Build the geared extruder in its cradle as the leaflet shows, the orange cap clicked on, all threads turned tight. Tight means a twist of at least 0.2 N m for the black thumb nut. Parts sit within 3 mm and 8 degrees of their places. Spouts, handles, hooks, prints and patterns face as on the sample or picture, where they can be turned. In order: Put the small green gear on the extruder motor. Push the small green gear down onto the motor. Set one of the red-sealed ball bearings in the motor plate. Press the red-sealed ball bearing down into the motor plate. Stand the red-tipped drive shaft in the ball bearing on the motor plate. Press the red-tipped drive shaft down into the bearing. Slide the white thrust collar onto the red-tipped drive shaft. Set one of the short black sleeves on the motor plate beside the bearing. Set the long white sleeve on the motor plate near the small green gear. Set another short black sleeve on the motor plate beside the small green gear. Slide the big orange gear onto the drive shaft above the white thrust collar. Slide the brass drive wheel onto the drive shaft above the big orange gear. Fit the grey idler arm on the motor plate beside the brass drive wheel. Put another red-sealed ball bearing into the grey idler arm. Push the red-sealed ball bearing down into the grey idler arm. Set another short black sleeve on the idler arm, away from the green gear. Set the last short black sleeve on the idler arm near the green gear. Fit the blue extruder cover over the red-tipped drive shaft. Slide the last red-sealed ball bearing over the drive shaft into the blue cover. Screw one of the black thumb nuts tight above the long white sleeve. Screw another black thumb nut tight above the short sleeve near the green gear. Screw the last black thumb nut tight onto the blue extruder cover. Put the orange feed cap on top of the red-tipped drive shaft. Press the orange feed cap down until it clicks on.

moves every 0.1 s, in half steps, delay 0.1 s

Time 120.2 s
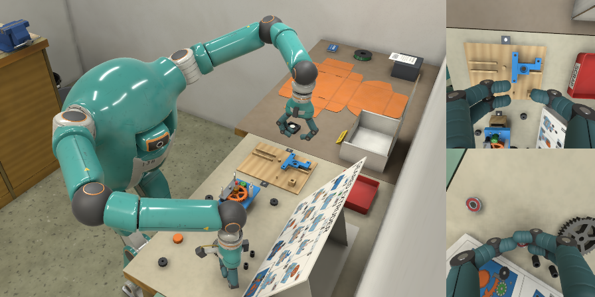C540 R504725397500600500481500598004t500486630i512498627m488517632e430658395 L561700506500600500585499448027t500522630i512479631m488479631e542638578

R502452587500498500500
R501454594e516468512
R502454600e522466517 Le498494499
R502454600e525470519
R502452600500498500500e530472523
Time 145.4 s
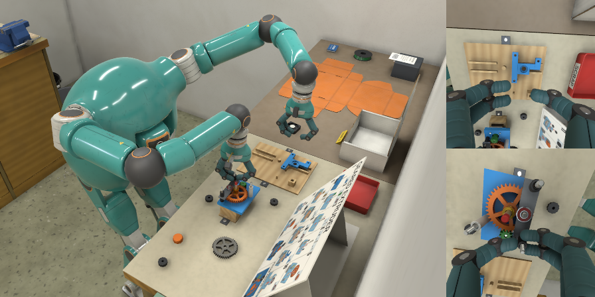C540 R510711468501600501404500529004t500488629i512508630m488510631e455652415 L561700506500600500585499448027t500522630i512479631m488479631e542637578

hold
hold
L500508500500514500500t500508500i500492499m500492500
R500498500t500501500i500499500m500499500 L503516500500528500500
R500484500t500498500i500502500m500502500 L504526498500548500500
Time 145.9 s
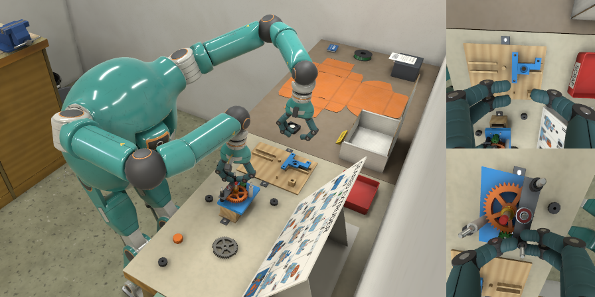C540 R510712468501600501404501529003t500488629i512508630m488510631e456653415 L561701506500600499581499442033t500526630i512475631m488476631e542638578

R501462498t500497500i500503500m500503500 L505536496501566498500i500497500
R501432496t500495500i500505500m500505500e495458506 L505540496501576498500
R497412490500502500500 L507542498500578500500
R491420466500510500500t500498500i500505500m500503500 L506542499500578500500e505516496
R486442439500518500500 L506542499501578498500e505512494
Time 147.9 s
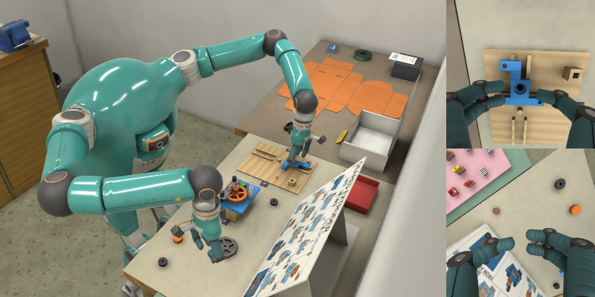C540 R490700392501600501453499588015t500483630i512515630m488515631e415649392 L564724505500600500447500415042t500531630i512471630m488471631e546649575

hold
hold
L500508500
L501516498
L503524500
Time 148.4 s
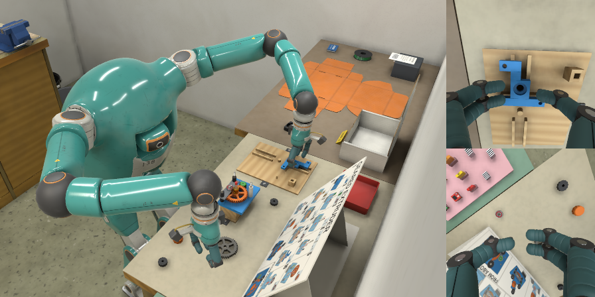C540 R490700391501600501454500589015t500483630i512515630m488515631e415649392 L564726505500600500447500415042t500531630i512471630m488471631e546650575

L503528500
L500524500
L500516500
L500508500
hold
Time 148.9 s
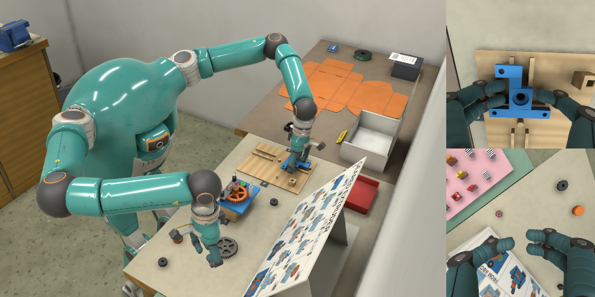C540 R490700391501600501454500589015t500483630i512515630m488515631e415649392 L564731505500600500447500415042t500531630i512471630m488471631e547652574

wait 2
Lt500492500i500505500m500505500
hold
Lt500494500m500505500
Li500505500m500505500
Lt500504500i500505500m500505500
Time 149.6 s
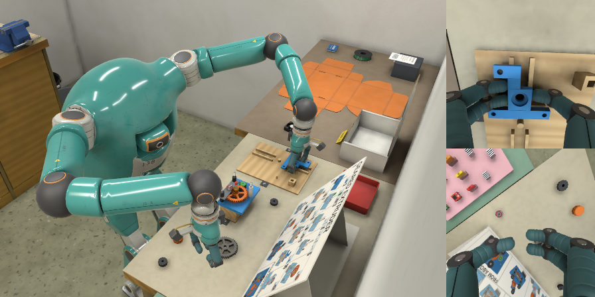C540 R490700391501600501454500589015t500483630i512515630m488515631e415649392 L564731505500600500447500415030t500524630i512476630m488476631e546652574

Lm500501500
Lt500500499i500500499
Lt500497498i500501499m500502499
Lt500494497i500502498m500504498
Lt500496498i500503499
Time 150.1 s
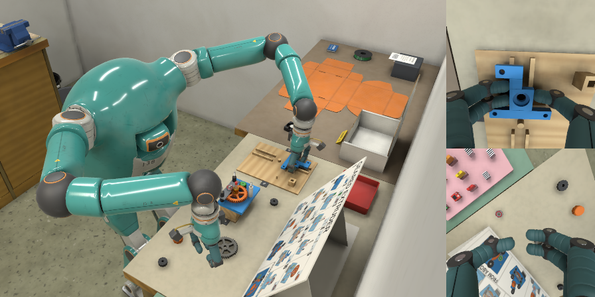C540 R490700391501600501454500589015t500483630i512515630m488515631e415649392 L565731505500600500447500415029t500525629i512478630m488478630e546652574

Lt500495499i500505499m500505498
hold
hold
hold
L498492499
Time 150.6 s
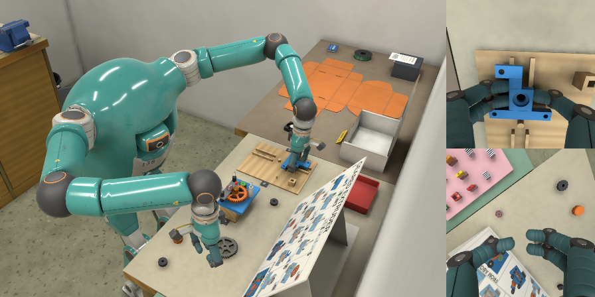C540 R490700391501600501454500589015t500483630i512515630m488515631e415649392 L565731505500600500447500415028t500524629i512479630m488479630e546652574

L498482499
L495466496
L487454490
L471448475
L455446460e496474469
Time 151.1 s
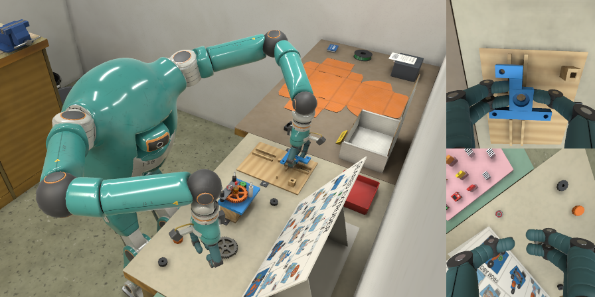C540 R490700391501600501454500589015t500483630i512515630m488515631e415649392 L561721502500600499447499415028t500524629i512479630m488479630e546648574

L442454448e498472456
L431462439
L427468434
L426472436
L427470434
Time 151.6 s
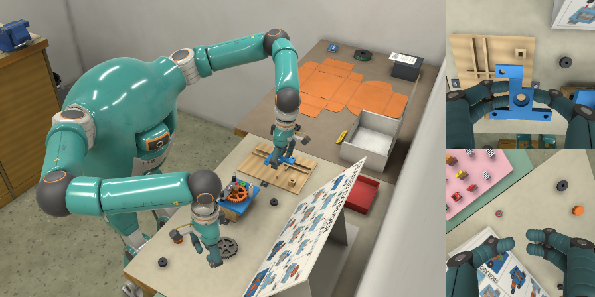C540 R490700391500600501454499589015t500483630i512515630m488515631e415649392 L543711486500600500447500415028t500524629i512479630m488479630e545643560

R500498500 L426472436
L425470433e482476425
L425470433
L426472436
L427476437
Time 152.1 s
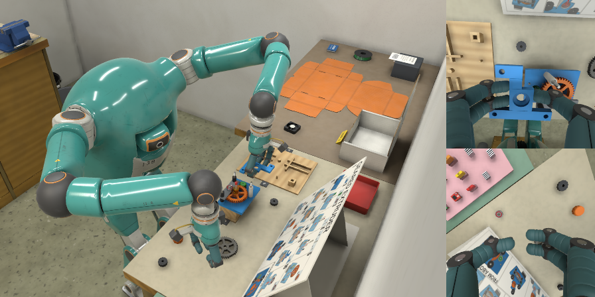C540 R490700391501600501454500589015t500483630i512515630m488515631e415649392 L523703468500600500447500415028t500524629i512479630m488479630e541638540

R500500500 L435490443
L446504451
L467516470
L487520487
L498514499
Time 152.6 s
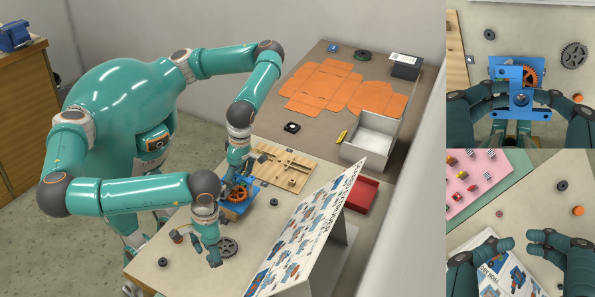C540 R490700391501600501454500589015t500483630i512515630m488515631e415649392 L512704457500600500447500415028t500524629i512479630m488479630e536638527

hold
hold
hold
L500502500501498498500
L502506501501496496500
L502508501
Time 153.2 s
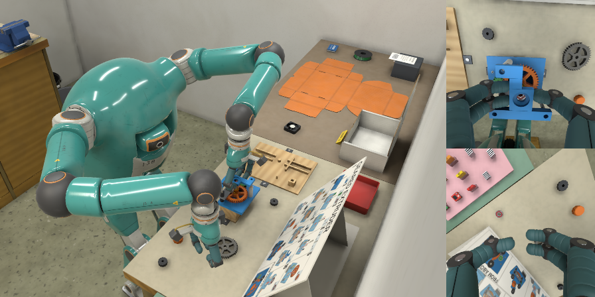C540 R490700391501600501454500589015t500483630i512515630m488515631e415649392 L512705457502600500448501415028t500524629i512479630m488479630e536638527

L500508500i500505498m500504500
L500510500
L500510500
L500506500
hold
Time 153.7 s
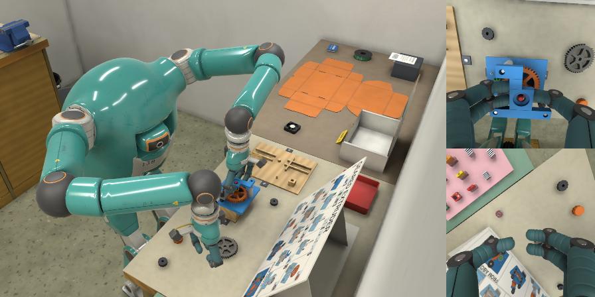C540 R490700391501600501454500589015t500483630i512515630m488515631e415649392 L512708457502600500448501414028t500524629i512479630m488479631e536639527

hold
L500510500
L500518500
L500518500
L500512500
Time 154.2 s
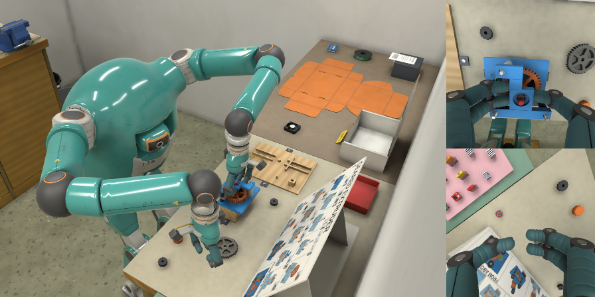C540 R490700391501600501454500589015t500483630i512515630m488515631e415649392 L512710457502600500448501414028t500524629i512479630m488479631e536641526

hold
hold
hold
R502512494500498500500t500495500i500505500m500505500 Lt500498499i500502499m500502499
R504526485500494500500 Lt500499500i500501500m500501500
R507546475500486500500e504516498 Lt500501500i500498500m500498500
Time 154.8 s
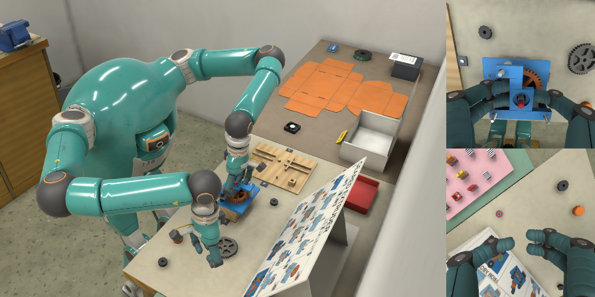C540 R490701390501600501453500588019t500481629i512517630m488517631e416650392 L512711457502600500448501414028t500524629i512479630m488479631e536641526

R510564464500480500500e511522499 L500498500t500503500i500497500m500497500e497490498
R512574459498478499500 L500486500t500504500i500496500m500496500
R510576457498478499500 L500466500
R508568463500480500500 L502440504t500501500m500497500
R507556470500484500500 L506418512t500499500
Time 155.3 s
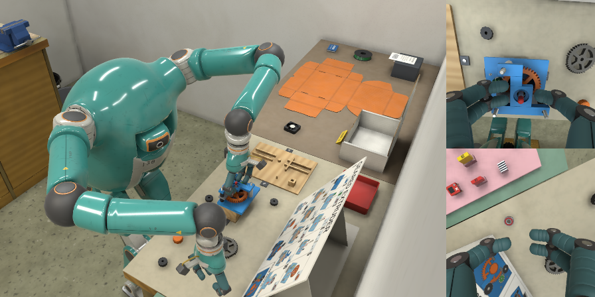C540 R493719380500600501437500578025t500478630i512520631m488520631e419659391 L512706457502600500448501414036t500528629i512475630m488475631e535637527

R505536481498490499500 L515428537
R501522488498494499500 L524450561502500501500m500500499
R501508496 L534482581
R501502498500498500500 L540502593
L540516596e522502603
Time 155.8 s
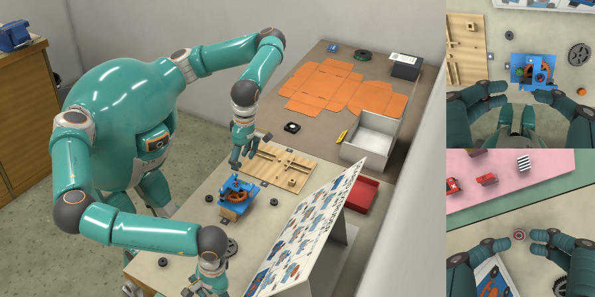C540 R494727376501600500432500573025t500478630i512520631m488520631e421662392 L518693472502600500448501414036t500527629i512475631m488474631e540633546

L540518596500500503500
L538518595
L540518593
R502500501 L535516582
L531512569
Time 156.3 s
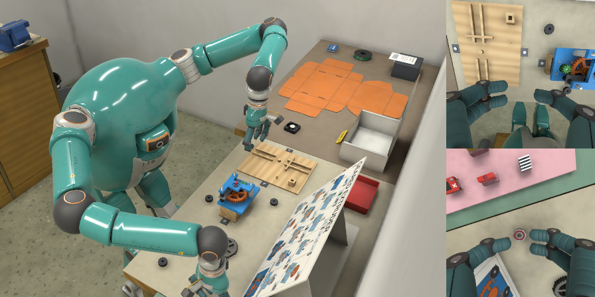C540 R494727376500600500431500573025t500478630i512520631m488520631e421662392 L528698498500600500448500414036t500527629i512475631m488474630e542636573

L521510549
L511506529
L505502514502500501500
L502500504
hold
